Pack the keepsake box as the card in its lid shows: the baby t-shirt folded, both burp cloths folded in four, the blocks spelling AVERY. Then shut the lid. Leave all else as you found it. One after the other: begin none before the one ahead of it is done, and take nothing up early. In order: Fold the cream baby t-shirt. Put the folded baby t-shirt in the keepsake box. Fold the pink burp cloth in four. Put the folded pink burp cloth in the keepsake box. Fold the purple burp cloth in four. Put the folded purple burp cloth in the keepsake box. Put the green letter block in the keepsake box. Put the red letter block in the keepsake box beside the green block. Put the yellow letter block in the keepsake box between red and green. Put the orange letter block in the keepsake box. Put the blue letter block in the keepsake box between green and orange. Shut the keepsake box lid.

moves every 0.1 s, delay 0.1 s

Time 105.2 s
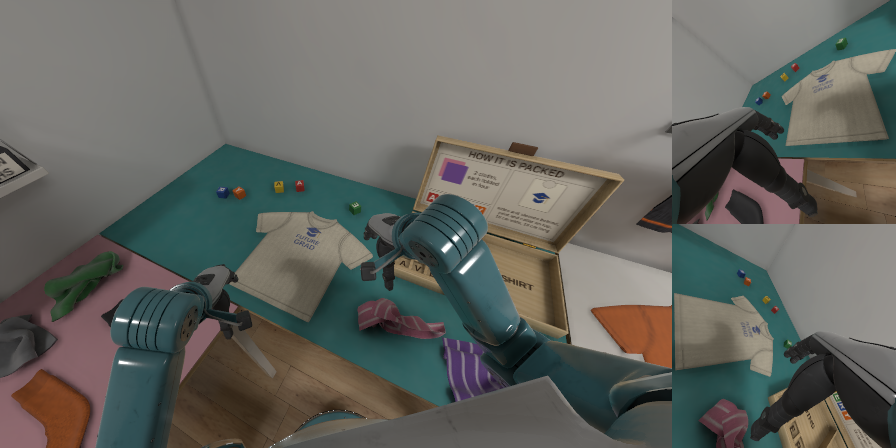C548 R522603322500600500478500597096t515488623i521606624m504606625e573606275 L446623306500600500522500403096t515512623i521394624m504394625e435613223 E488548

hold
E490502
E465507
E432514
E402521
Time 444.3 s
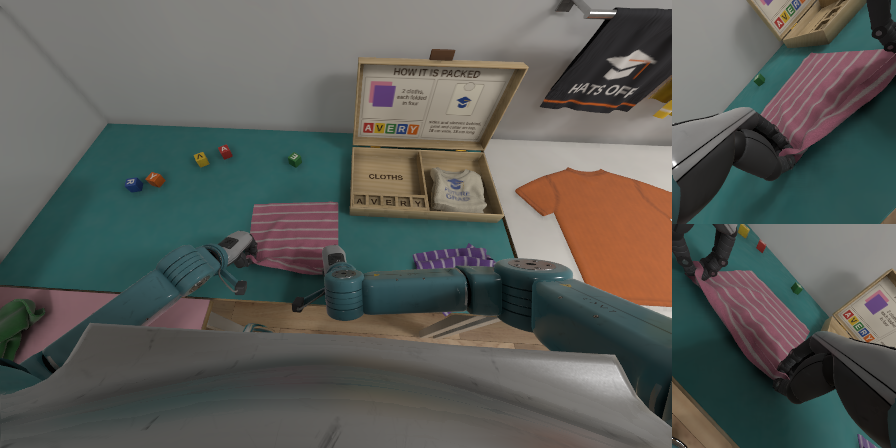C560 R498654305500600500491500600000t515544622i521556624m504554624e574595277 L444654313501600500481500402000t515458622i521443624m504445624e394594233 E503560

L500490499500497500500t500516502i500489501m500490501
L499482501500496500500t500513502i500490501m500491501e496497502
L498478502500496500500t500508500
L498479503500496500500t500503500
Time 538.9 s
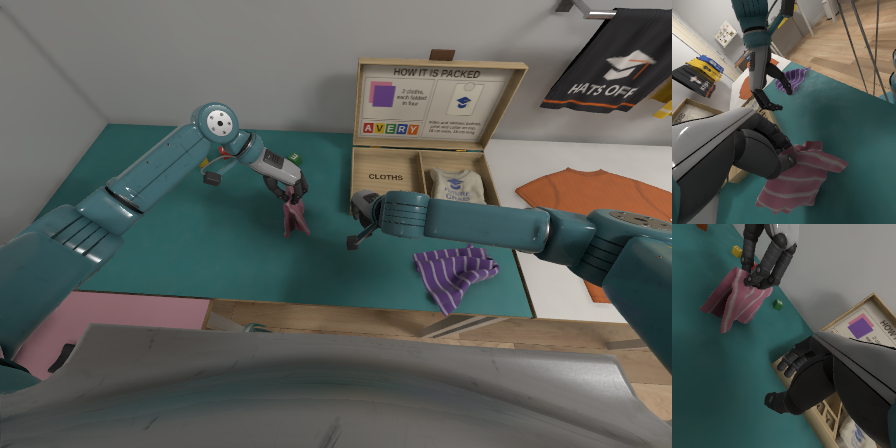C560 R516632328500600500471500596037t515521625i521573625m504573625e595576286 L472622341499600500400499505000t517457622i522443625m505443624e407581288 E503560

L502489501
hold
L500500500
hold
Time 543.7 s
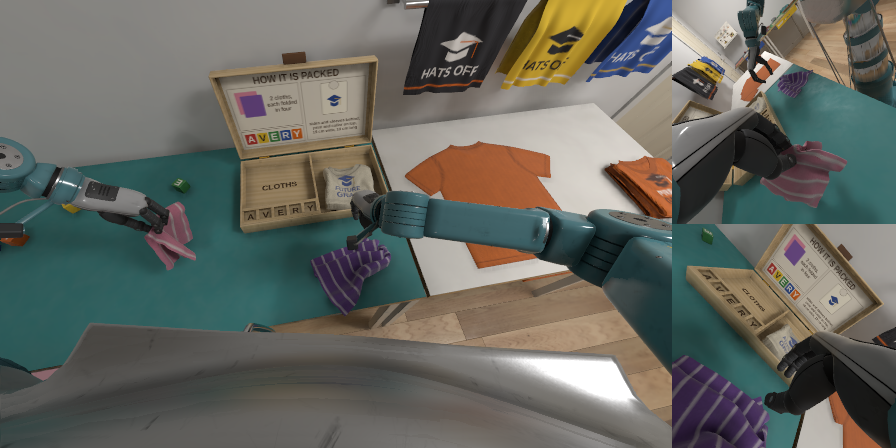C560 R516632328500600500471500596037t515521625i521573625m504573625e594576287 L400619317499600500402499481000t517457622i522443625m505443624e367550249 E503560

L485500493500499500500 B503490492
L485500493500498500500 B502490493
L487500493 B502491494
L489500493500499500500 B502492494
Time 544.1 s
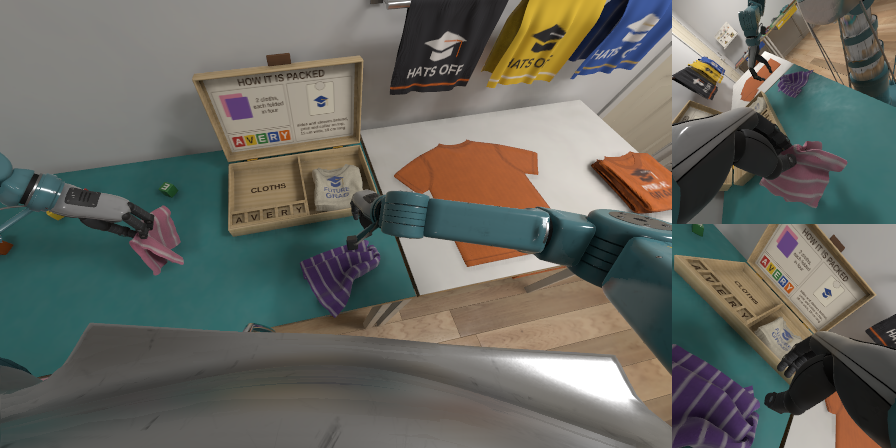C560 R516632328500600500471500596037t515521625i521573625m504573625e594576286 L394619314499600500402499478000t517457622i522443625m505443624e366542248 E503560

L489500495 B502494495
L490500496500499500500 B501495496
L493500496 B501495496
L495500496499499500500 B501496497
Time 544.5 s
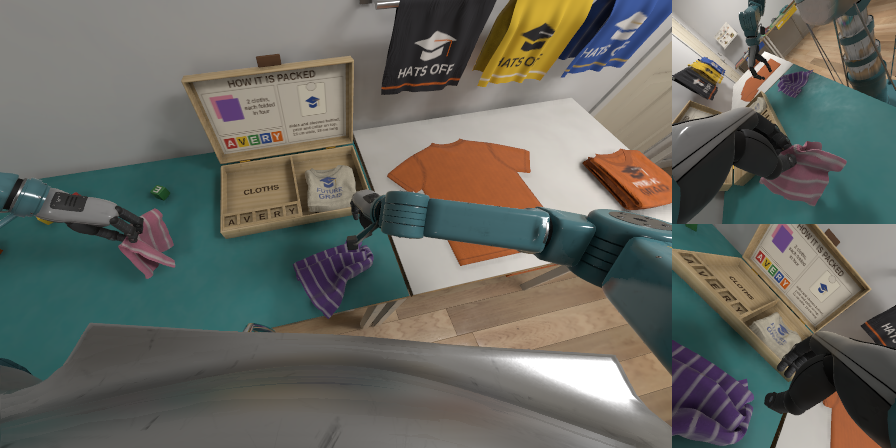C560 R516632328500600500471500596037t515521625i521573625m504573625e594576286 L389619311499600500403499477000t517457622i522443625m505443624e366536248 E503560

L496500498 B501497498
hold
hold
hold
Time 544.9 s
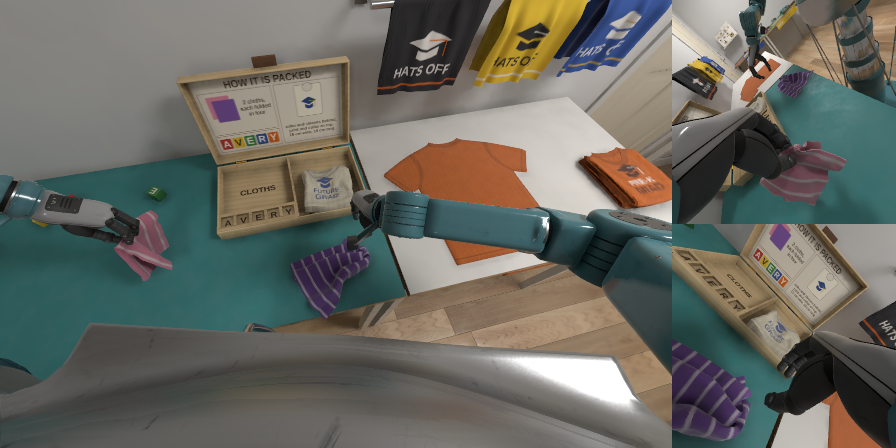C560 R516632328500600500471500596037t515521625i521573625m504573625e595576286 L388619311499600499403499477000t517457622i522443625m505443624e366534249 E503560

hold
L500500500
hold
hold
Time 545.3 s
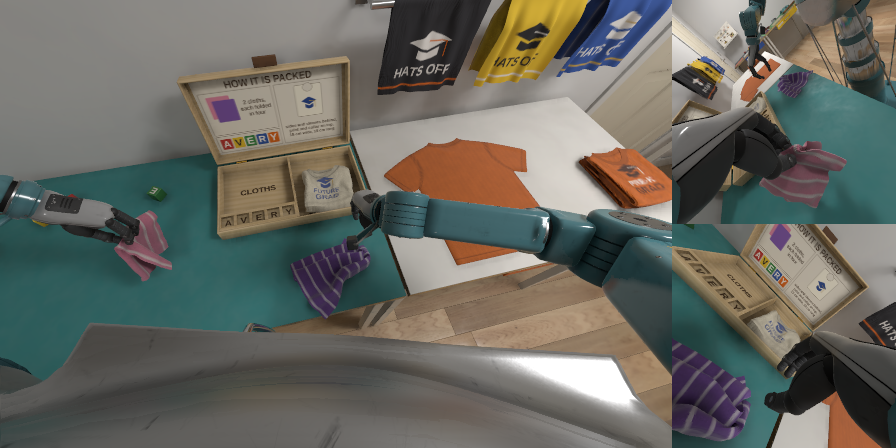C560 R516632328500600500471500596037t515521625i521573625m504573625e595576286 L388619311499600499403499477000t517457622i522443625m505443624e366534249 E503560

E502499
E517493
E543482
E569471
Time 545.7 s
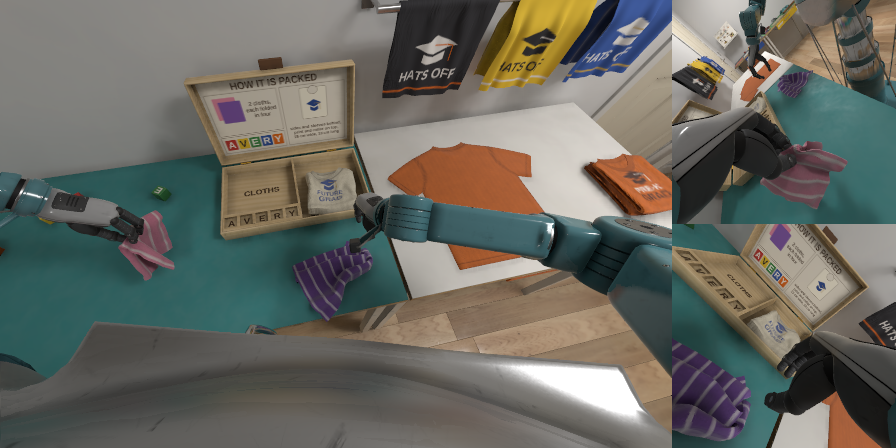C559 R520632327500600500475500597037t515521625i521573625m504573625e597576282 L391619315499600499402499481000t517457622i522443625m505443624e367534254 E505559

E580466
E568471
hold
hold
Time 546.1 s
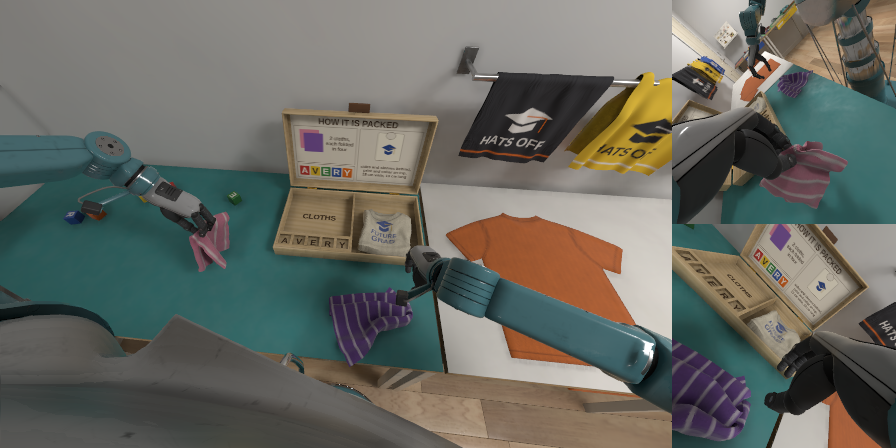C551 R547634315500600500506500600037t515521625i521573625m504573625e607579249 L421621343499600499401499512000t517457622i522443625m505443624e379537292 E523552

hold
hold
hold
hold
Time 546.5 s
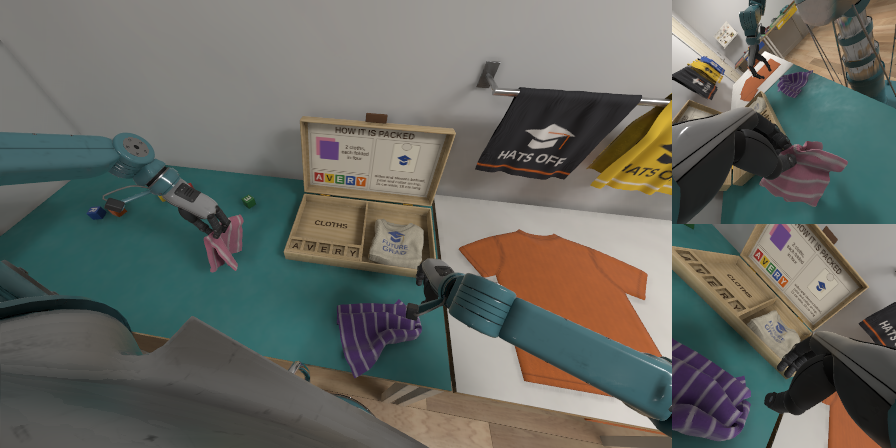C550 R550635313500600500509500600037t515521625i521573625m504573625e607579245 L425621345499600499401499515000t517457622i522443625m505443624e381537296 E525551

hold
L506500512502499500500
L511500525504499499500
L513501530505498499500
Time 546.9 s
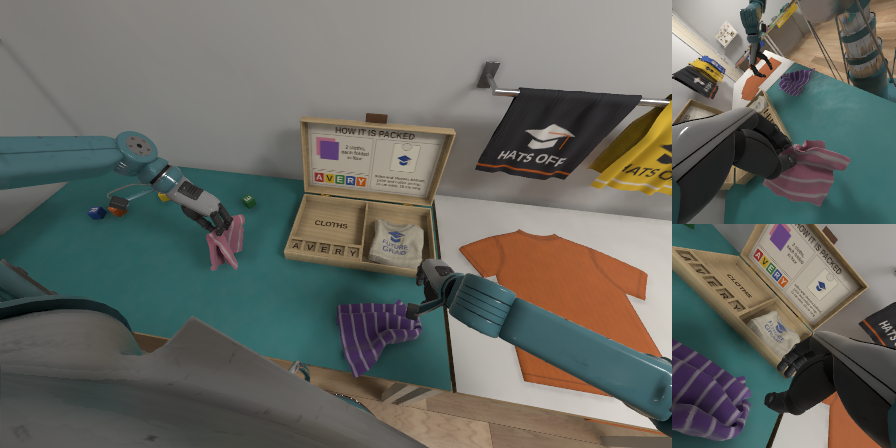C550 R550635313500600500509500600037t515521625i521573625m504573625e607579245 L427621349499600501401499515000t517457622i522443625m505443624e381540296 E525551

L514501531505498499500
L515501530505498499500
L516501529505499499500
L516503527505500500500
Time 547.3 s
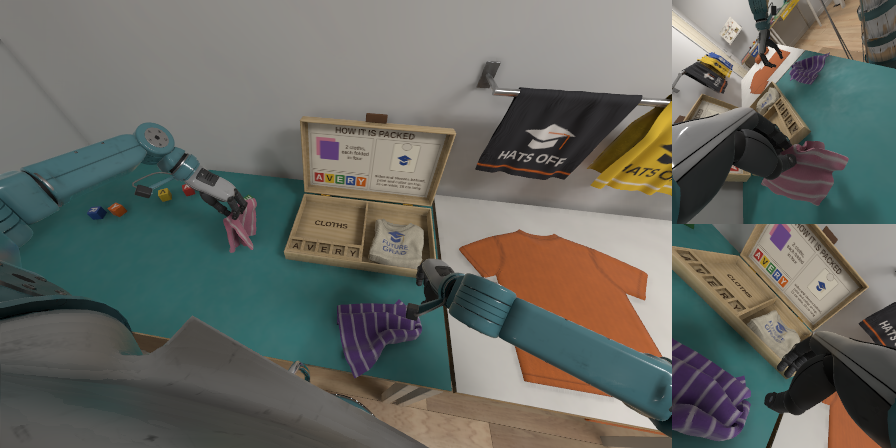C550 R551635313500600500509500600037t515521625i521573625m504573625e607579245 L433622362501600508401500512000t517457622i522443625m505443624e386559298 E525551

L517504526504500500500
L518504525504501500500
L519505524504501499500
L518505524504501499500
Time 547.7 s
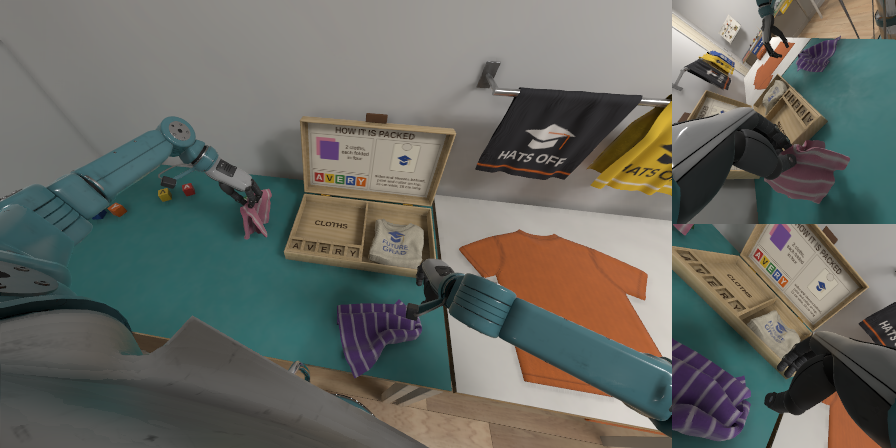C550 R551635313500600500509500600037t515521625i521573625m504573625e607579245 L440624374502599514401500513000t517457622i522443625m505443624e396567305 E525551

L518505524504501500500
L518505524504501500500
L517505523504501500500
L511503514
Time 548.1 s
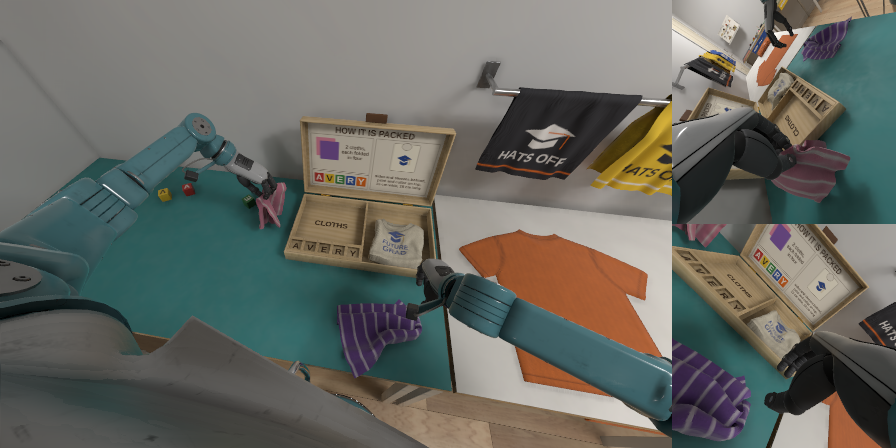C550 R550635313500600500509500600037t515521625i521573625m504573625e607579245 L448626384503598519401500515000t517457622i522443625m505443624e407571313 E525551

L504500505
hold
hold
hold
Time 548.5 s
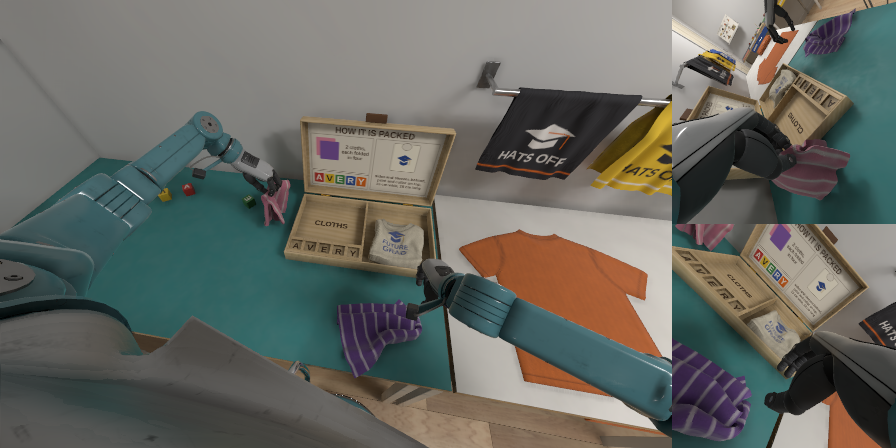C550 R551635313500600500509500600037t515521625i521573625m504573625e607579245 L450626387503598520401500515000t517457622i522443625m505443624e411572316 E525551

L506505499
L512510498499500500500
L515511498498500500500
L516510498498500500500
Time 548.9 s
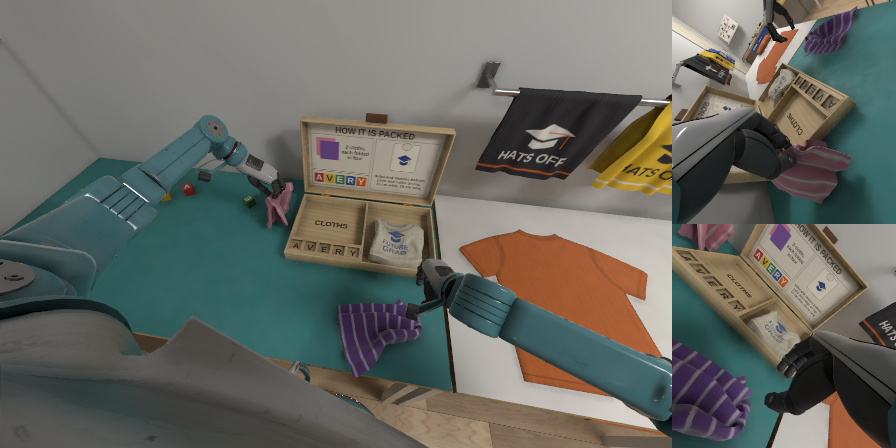C550 R551635313500600500509500600037t515521625i521573625m504573625e607579245 L453629386503598519401500515000t517457622i522443625m505443624e413573316 E525551

L517508498
L518505497
L520503497
L521503496
